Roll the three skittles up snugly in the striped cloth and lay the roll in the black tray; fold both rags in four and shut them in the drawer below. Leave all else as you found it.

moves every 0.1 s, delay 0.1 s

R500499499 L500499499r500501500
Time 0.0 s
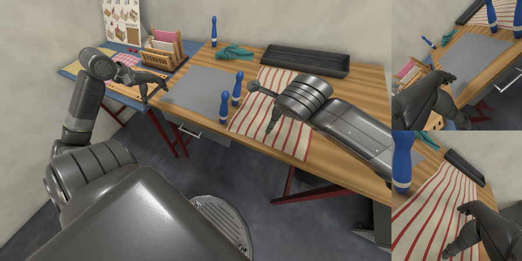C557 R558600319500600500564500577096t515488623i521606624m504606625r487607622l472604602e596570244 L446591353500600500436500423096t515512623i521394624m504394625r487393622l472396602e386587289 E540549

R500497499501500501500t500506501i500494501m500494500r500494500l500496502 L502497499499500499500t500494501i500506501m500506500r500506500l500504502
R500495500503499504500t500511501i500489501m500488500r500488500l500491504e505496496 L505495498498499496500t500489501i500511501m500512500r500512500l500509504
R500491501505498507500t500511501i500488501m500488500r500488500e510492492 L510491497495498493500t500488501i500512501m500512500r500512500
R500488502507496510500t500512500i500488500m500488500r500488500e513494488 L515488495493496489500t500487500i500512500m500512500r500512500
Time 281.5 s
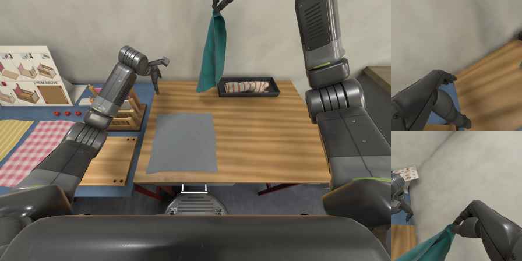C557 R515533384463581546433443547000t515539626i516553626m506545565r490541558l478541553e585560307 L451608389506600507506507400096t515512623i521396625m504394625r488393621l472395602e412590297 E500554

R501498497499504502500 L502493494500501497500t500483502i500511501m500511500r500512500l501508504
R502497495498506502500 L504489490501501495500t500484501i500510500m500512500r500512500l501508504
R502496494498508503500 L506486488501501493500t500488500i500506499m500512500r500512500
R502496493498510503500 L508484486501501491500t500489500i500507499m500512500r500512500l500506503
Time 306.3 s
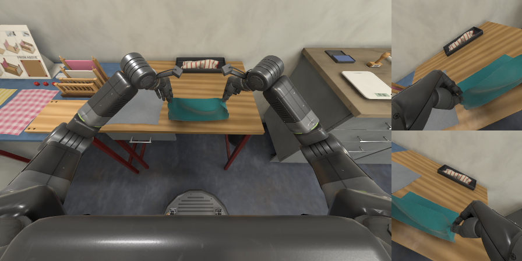C557 R530602357474597498501503600000t516540626i516554626m506545565r490541558l478541553e596593288 L470602357514599497499498400000t515461625i522449626m504453626r488453622l473451610e402587294 E500554

R496512520497500500500 L496513519497500500500
R496514520497500500500 L497514519496500500500
R496515520496500500500 L497515518496500500500
R497515520496500500500 L497515517496500500500
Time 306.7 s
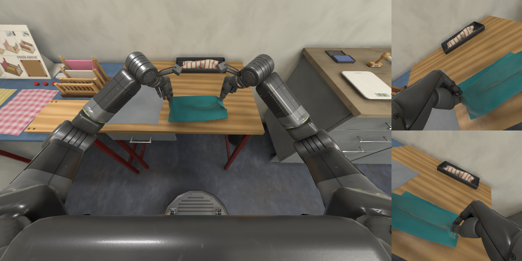C557 R529607365474596493501507600000t516540626i516554626m506545565r490541558l478541553e592592291 L468607364514599492499492400000t515461625i522449626m504453626r488453622l473451610e404586295 E500554

R497516519496500500500 L496516517497500500500
R498516518497500500500 L497516517497500500500
R497517517497500500500 L497517516497500500500
R498517517497500500500 L498517515496500500500
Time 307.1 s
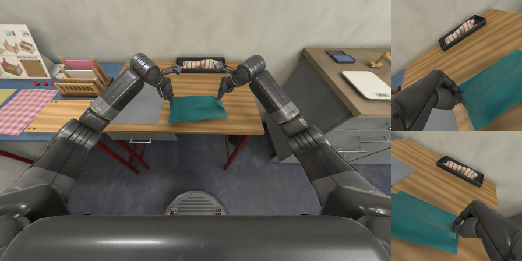C557 R528614372474596488501513599000t516540626i516554626m506545565r490541558l478541553e586592294 L467614371514598487499487401000t515461625i522449626m504453626r488453622l473451610e408587297 E500554

R497518516497500500500 L498518515496500500500
R498518516497501500500 L498518514497500500500
R497519516497501500500 L498518514497500500500
R498519515496500500500 L498519513497500500500
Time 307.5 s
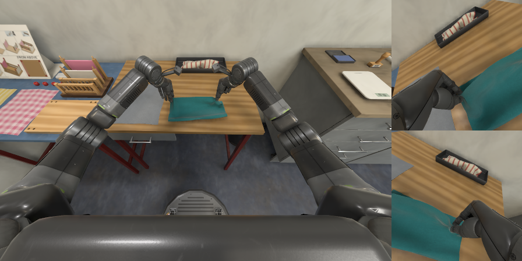C557 R527621378474595483501518598000t516540626i516554626m506545565r490541558l478541553e581591297 L467621377514597482499482402000t515461625i522449626m504453626r488453622l473451610e412587299 E500554

R498520514496500500500 L498519513497500500500
R498519513497500500500 L498519511497500500500
R499516511498500500500 L499515509498500500500
R499511507 L499511506498500500500
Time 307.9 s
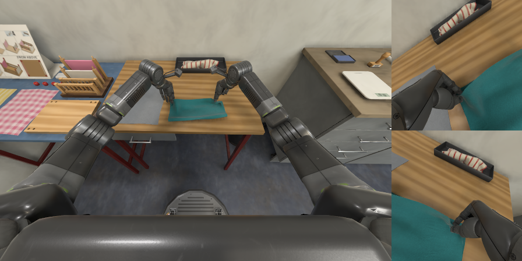C557 R526629384474594478501523597000t516540626i516554626m506545565r490541558l478541553e574590300 L466629382514596477499477403000t515461625i522449626m504453626r488453622l473451610e417587301 E500554

R500507504499500500500 L500507504
R500503501
hold
hold
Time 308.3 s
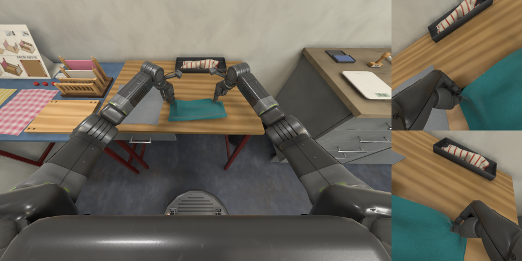C557 R526632386474594477501524597000t516540626i516554626m506545565r490541558l478541553e571589301 L466632383514596476499476403000t515461625i522449626m504453626r488453622l473451610e420587302 E500554

hold
R501499497t500512496i502488496m500500501 Lr500499500
R502499496t500504499i501496499m500499503r500500501l501499501 L500500499t501492496i499503498m500496499r499492501l499495501
R503500495t499489500i499514501m500500506r500500502l500500503 Lt500509499i499487501m499485500r499479501l497481501
R503500495t499479499i499520500m500500506r500499507l500499504 Lt500522500i500479501m500476501r499475501l499474500
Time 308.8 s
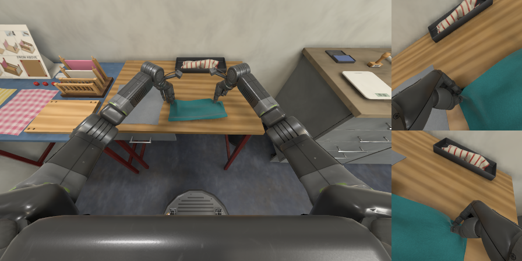C557 R526632385474594477501524597000t516539626i516555626m506544567r490541559l478541554e572590301 L466632383514596476499476403000t515460624i522448626m504450625r487449622l472448610e420587302 E500554

R503499496t500480498i499522499m500500506 L499498499t500524500i499477499m500474501r500479499l500480499
R502497497t500486498i499516498 L499497499t500515500i499486499m500485500r501489499l501491499
R501496498i500506498r500500502l500500502 Li499493499m500494499r501495499l501494499
L499497499i500498500
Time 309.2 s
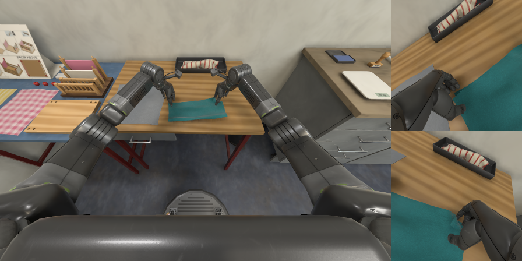C557 R527632384474594477501524597027t515519624i515577626m506544574r490540565l478540557e573590300 L465632383514596476499476403043t515483624i521425625m504424626r487425622l471425610e420587302 E500554

R501497499l501500501 L499497499
R501496500 L499496499
Rl501499501 L499496499
R501495499 L499496499
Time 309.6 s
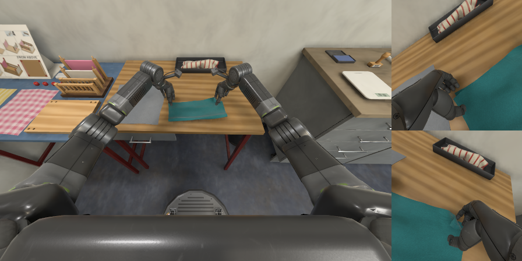C557 R528631384474594477501524597028t515517624i515576625m506544574r490540566l479540559e574590300 L465631383514596476499476403045t515483624i521424625m504424625r488423622l472421609e420586302 E500554

R502491497502500500500 L498492498501500500500
R503484496504500499500 L497487496503500500500
R504477493507500498500e516498496 L496479494506500500500
R504471491509500496500 L496475492508500501500
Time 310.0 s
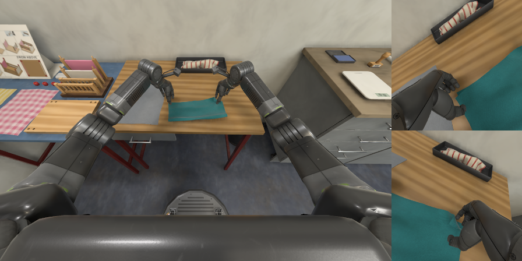C557 R528627383474595480501521598028t515517624i515576625m506544574r490540566l479539559e576590299 L464628383514597479499478402045t515483624i521424625m504424625r488423622l472421609e418586301 E500554

R504469488510500494500 L496471491510500502500
R503471487510499492500 L497472489511500503500e480497493
R502476487509499491500 L497474489510500503500
R501481488508499491500 L497479489509500502500
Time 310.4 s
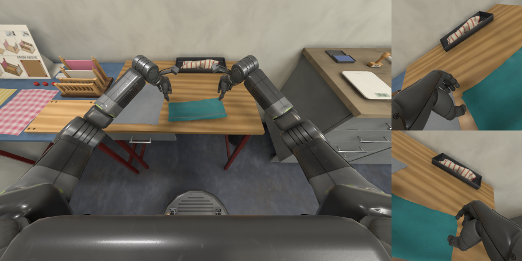C557 R530617380483598493501508600028t515517624i515576625m506544574r490540566l479539559e582589297 L463618380511599492499492400045t515483624i521424625m504424625r488423622l472421609e411586299 E500554

R500487490506499493500 L498485491506500502500
R500492493504499496500 L499490493504500501500
R500497496502500498500
R500499498 L500497498501500500500
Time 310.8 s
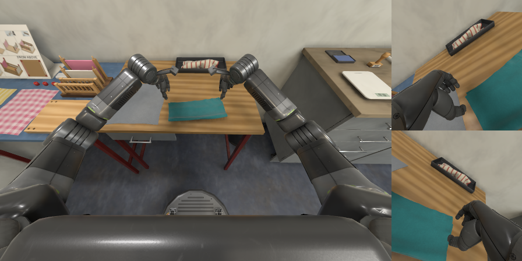C557 R531612377491600500501500600028t515517624i515576625m506544574r490540566l479539559e585589297 L462612378509600500499500400045t515483624i521424625m504424625r488423622l472421609e406585297 E500554

L500499499
hold
hold
B500502500
B501509500
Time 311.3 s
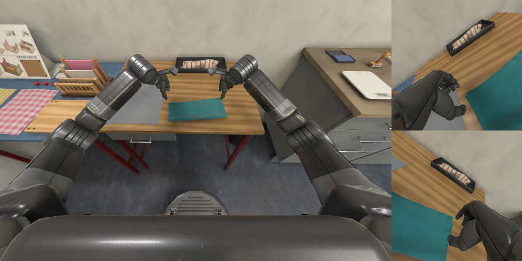C557 R530613377491600500501500600028t515517624i515576625m506544574r490540566l479539559e585589296 L462612377509600500500500400045t515483624i521424625m504424625r488423622l472421609e405586296 E500554

B502520500
B502531500
B503540500
B504548500
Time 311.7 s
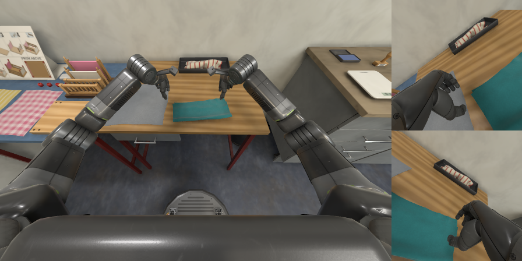C557 R529613377491600500501500600028t515517624i515576625m506544574r490540566l479539559e586589296 L461612378509600500500500400045t515483624i521424625m504424625r488423622l472421609e406586296 E500554

B505555499
B505561499
B505563500
B505565500
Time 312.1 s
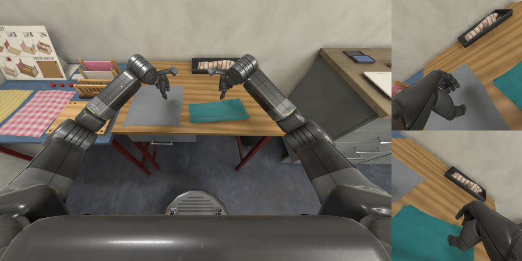C557 R530613377491600500501500600028t515517624i515576625m506544574r490540566l479539559e588589296 L462612378509600500500500400045t515483624i521424625m504424625r488423622l472421609e408586296 E500554

B505566500
B505565500
B505561500
B505555499
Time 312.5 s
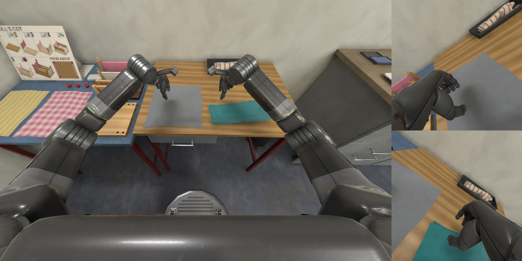C557 R531612377491600500501500600028t515517624i515576625m506544574r490540566l479539559e589589296 L462612377509600500499500400045t515483624i521424625m504424625r488423622l472421609e409586296 E500554

B504549499
B503541500
B502532500
B502521500
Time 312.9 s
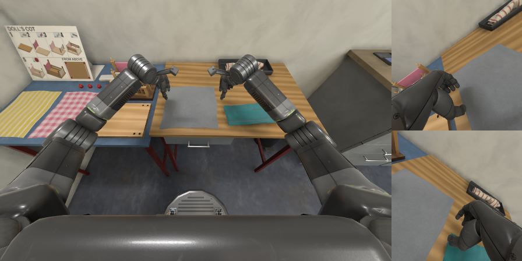C557 R531612377492600500501500600028t515517624i515576625m506544574r490540566l479539559e588589296 L462613377509600500499500400045t515483624i521424625m504424625r488423622l472421609e408586296 E500554

B501511500
hold
hold
hold
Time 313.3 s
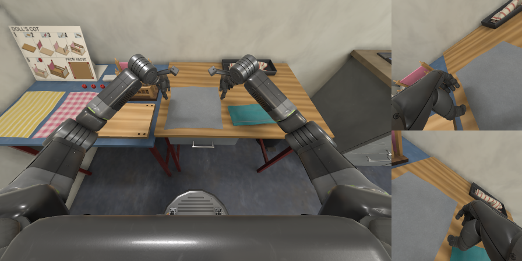C557 R531613377491600500501500600028t515517624i515576625m506544574r490540566l479539559e586589296 L462612377509600500499500400045t515483624i521424625m504424625r488423622l472421609e406586296 E500554

hold
hold
hold
hold
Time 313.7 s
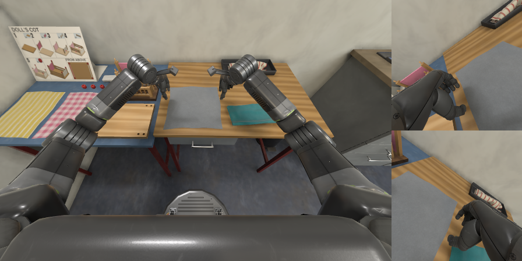C557 R530613377491600500501500600028t515517624i515576625m506544574r490540566l479539559e586589296 L462612378509600500499500400045t515483624i521424625m504424625r488423622l472421609e406586296 E500554

hold
hold
Rt500496501i500505501m500500505r500500501
Rt500487502i502512502m499505524r500499515l501497506
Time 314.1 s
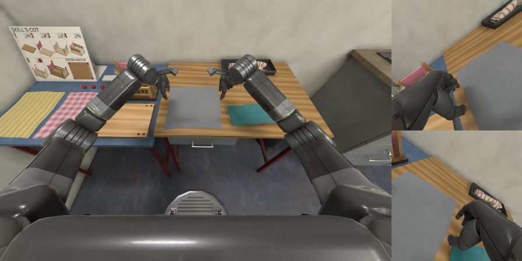C557 R530612377491600500501500600028t515517624i515576625m506544574r490540566l479539559e585589296 L462612377509600500499500400045t515483624i521424625m504424625r488423622l472421609e405586296 E500554

Rt500478501i504522501m498528544r498512540l500502529
Rt500476498i505521499m496551544r495547553l496527546
Ri504515497m496553525r497567537l493560536
Rt500492498i502507498m501530508r500548514l494558514
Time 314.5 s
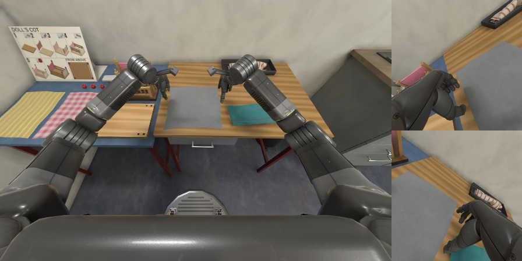C557 R530612377491600500501500600083t515493625i520601626m503580624r486567619l478552601e585589296 L462612377509600500499500400045t515483624i521424625m504424625r488423622l472421609e405586296 E500554

Rm502517499r502520499
Rm502508499r501508498l499513495
R500499499t500504501i500497501m501499499r500501499l500486504
R500501500t500509501i500490501m500489500r500494499l500483505 L501501500
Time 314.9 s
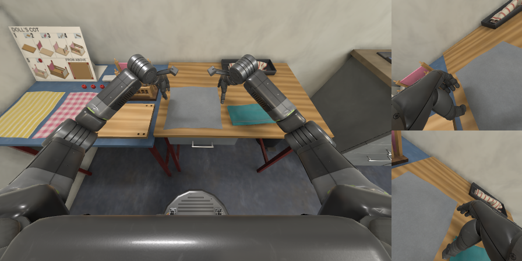C557 R530612377491600500501500600096t515488623i521605624m504605625r488604622l472600604e585589296 L462612377509600500499500400045t515483624i521424625m504424625r488423622l472421609e405586296 E500554

R499503501t500514501i500488501m500488500r500489500l500485504 L501503500
R499506502t500513501i500490500m500488500r500489500l500493501 L502506500
R498508502501500500500t500511500i500491500m500488500r500488500l500496500 L503508501501500500500
R499510502t500511500i500490500m500488500r500488500l500497500 L504510502
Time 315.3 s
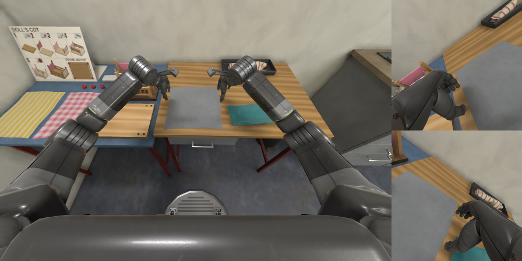C557 R530614378491600500501500600073t515503625i521591626m504590625r488592622l472581610e585590296 L462614378509600500499500400045t515483624i521424625m504424625r488423622l472421609e406586296 E500554

R498510502t500510500i500490500m500488500r500488500 L504510502
R499510503t500509500i500491500m500495500r500495500 L503510501
R499511503501500500500t500503500i500496500m500496500r500495500 L503510501501500501500
R499511503t500503500i500496500 L503511501
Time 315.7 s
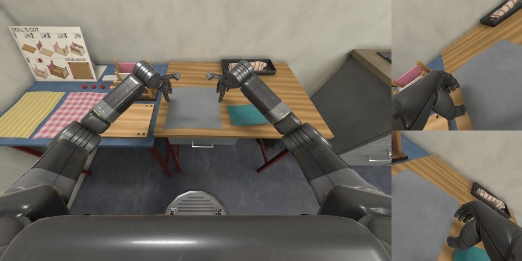C557 R529619379491600501501499600049t515515625i521579626m504578626r488580622l472579610e584591296 L464618379509600501499501400045t515483624i521424625m504424625r488423622l472421609e407588296 E500554

R499511502i500498499 L503511501
R499510501501500499500t500507499i500495499m500497499 L502511500501500500500
R499511501t500502500i500498500m500499500 L502511500
R499511501t500499500i500501500 L502511500
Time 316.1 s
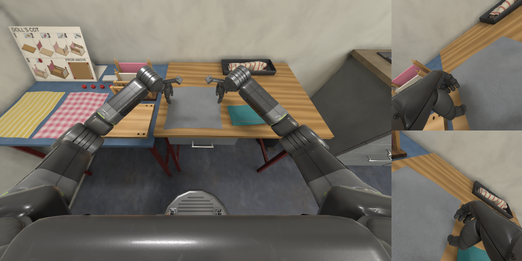C557 R529623380492600502501498600041t515519624i521575625m504575625r488577622l472579610e583593295 L465623380508600502499502400045t515483624i521424625m504424625r488423622l472421609e409590295 E500554

R499511501501499500500t500498500m500501500 L502510500501500500500
R499510500 L501510500
R500511500501500500500 L500511500
R500511499 L500511499501500500500
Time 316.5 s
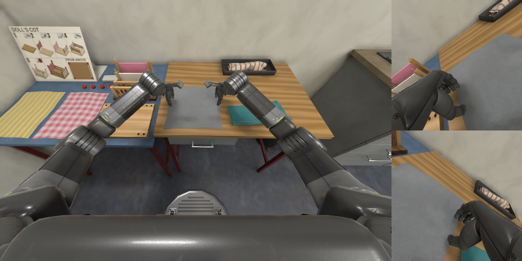C557 R529628381492600503500497600044t515518624i521577625m504576625r488577622l472579610e582594294 L465628380508600503500503400045t515483624i521424625m504424625r488423622l472421609e409592295 E500554

R500511499 L500511499
R500510499 L500511499
R500510499 L500511499
R501510499 L500510499
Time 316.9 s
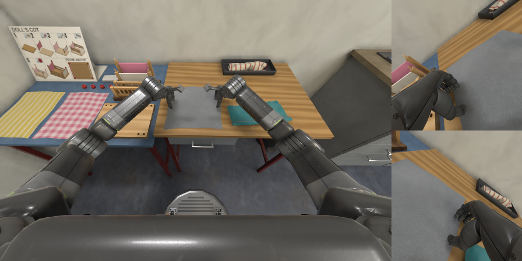C557 R529632381492600503501497600044t515518624i521577625m504576625r488577622l472579610e582596293 L465632380508600504499504400045t515483624i521424625m504424625r488423622l472421609e410594293 E500554

R500509499 L500508499
R500506499 L500505499
R500503499 L500503499
L500502499t500499500
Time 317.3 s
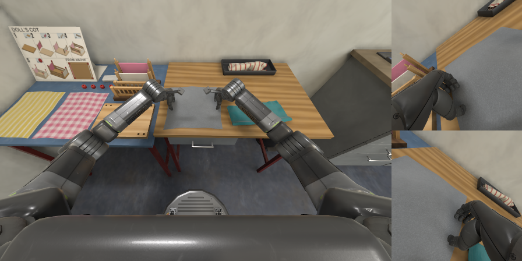C557 R529635381492600503501497600044t515518624i521577625m504576625r488577622l472579610e581598293 L465635380508600504499504400044t515483624i521424625m504424625r488423622l472421609e410595293 E500554

Rt500499500
hold
hold
Rt500503500i500497500m500497500r500496500l500498500 Lt500496500i500504500m500504500r500504500l500504500
Rt500504500i500496500m500495500r500495500l500496500 Lt500495500i500505500m500505500r500505500l500505500
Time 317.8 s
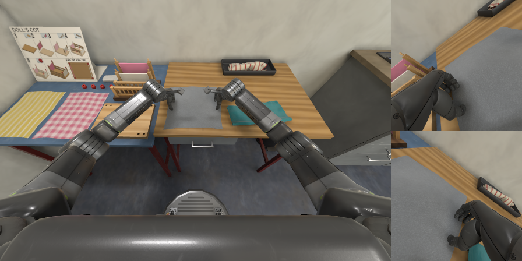C557 R529636381492600503501497600044t515518624i521577625m504576625r488577622l472579610e581598293 L465635380508600503499504400044t515483624i521424625m504424625r488423622l472422609e411595293 E500554

Ri500496500r500495500 Li500505500m500505500r500505500l500505500
Rt500504500i500496500m500495500r500495500l500496500 Lt500495500i500505500m500505500r500505500l501505500
Rt500504500i500496500m500495500r500495500l500496500 Li500505500m500505500r500505500l501505500
Rt500504500i500496500r500495500l500496500 Lt500495500i500505500m500505500r500505500l500505500
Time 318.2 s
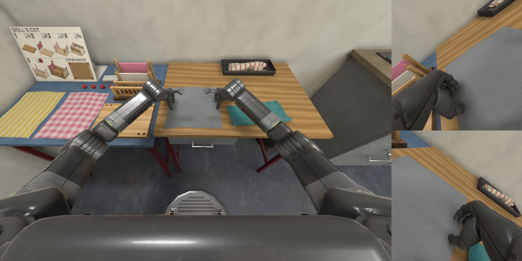C557 R529636381492600503501497600036t515520624i521571625m504570625r488570622l472574610e581598293 L465635381508600503499503400034t515480624i521431626m504431625r488430622l472428609e411595293 E500554

Rt500504500i500496500m500495500r500495500l500495500 Lt500495500i500505500m500505500r500505500l500505500
Rt500504500i500496500m500495500r500495500l500495500 Lt500495500i500505500m500505500r500505500l500505500
Rt500505500i500496500m500495500r500495500l500494500 Lt500494500i500506500m500506500r500505500l500505500
Rt500505500i500496500m500495500r500495500l501494500 Lt500494500i500506500m500506500r500505500l500505500
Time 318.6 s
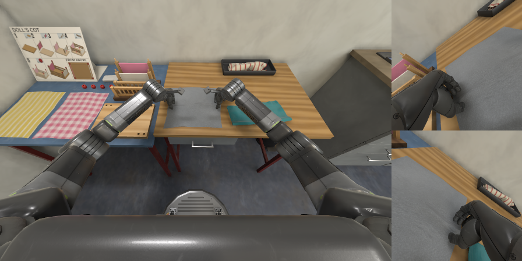C557 R529635381492600503501497600027t515523624i521566625m504564625r488564622l472568610e581598293 L465635381508600503499504400025t515476625i521437626m504437626r488437622l472435609e411595293 E500554

Rt500505500i500496500m500495500r500495500l501494500 Lt500494500i500506500m500506500r500505500l500505500
Rt500505500i500496500m500495500r500495500l500494500 Lt500494500i500506500m500506500r500505500l500505500
Rt500506500i500496500m500495500r500495500l500494500 Lt500494500i500506500m500506500r500506500l500505500
Rt500506500i500496500m500495500r500494500l500494500 Lt500493500i500506500m500506500r500506500l500505500
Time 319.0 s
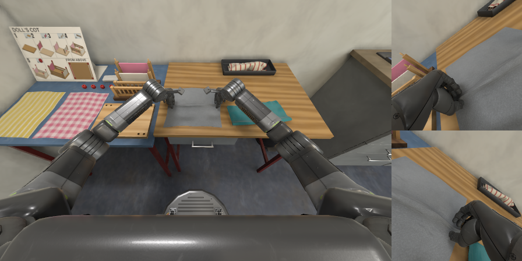C557 R529635381492600503501497600017t516528625i521561625m504558625r488557622l472560610e581598293 L465635381508600504499504400011t515470625i521444626m504444626r488443622l472441609e411595293 E500554

Rt499506500i500495500m500495500r500494500l500494500 Lt500493499i500506499m500506499r500506500l500505500
Rt499506500i500495500m500495500r500494500l500494500 Lt500494499i500507498m500506499r500506500l500505500
Rt499506500i500495500m500495500r500494500l500494500 Lt500495500m500505500r500505500l500505500
Rt500507500i500495500m500495500 Lt500492498m500502499l501505500
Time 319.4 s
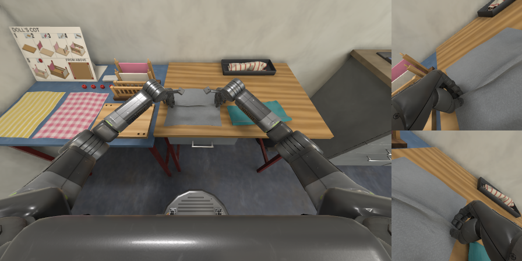C557 R529635381492600503501497600005t515534625i521556625m504552625r488550622l472553610e581598293 L465635381508600504499504400003t515467625i522448626m504449626r487450622l472447609e411595293 E500554

Rt500507500i500495500m500495500l501497499 Lt501486496i498509497m501503498
Rt500508499i500495499 Lt502481494i498512496m501505497
Rt500504498i500493498
Rt500512496i500494498m500497498
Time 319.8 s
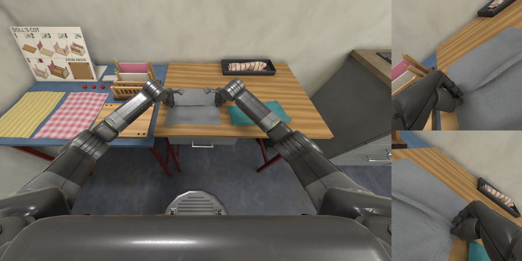C557 R529635382492600504501496600000t515536626i521553626m504549626r488547622l473549609e581598293 L465635381508600504499504400000t515466625i521451625m504451625r487452622l473451609e411595293 E500554

Rt501518494i499492497m500496497
Rt502523493i499491497m500495497 Lt501481494
hold
hold
hold
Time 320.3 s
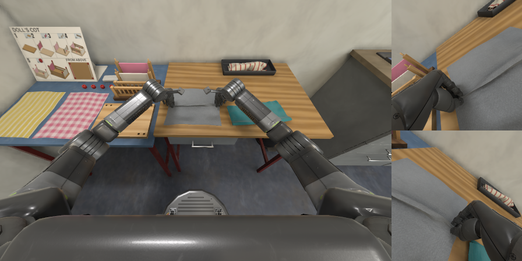C557 R529635381492600504501496600000t515536626i521551626m503550626r488547622l473549609e581598293 L465635381508600504499504400000t515466625i521451625m504451625r487453622l473452609e411595293 E500554

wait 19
R501498500 L500498499
R501493500 L500493499
R501485500 L500485500
R500477499m501493497 L500478500m500505498
R500475499 L500475499e496488506
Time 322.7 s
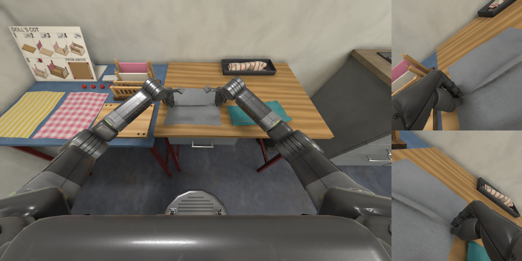C557 R529633381492600503501497600000t515536626i521551626m503550626r488547622l473549609e581597293 L465633380508600503500503400000t515465625i521451625m504451625r487453622l473452609e410594293 E500554

R500477499 L499477499
R500482500 L500482500
R500488500 L500489500
L500494500
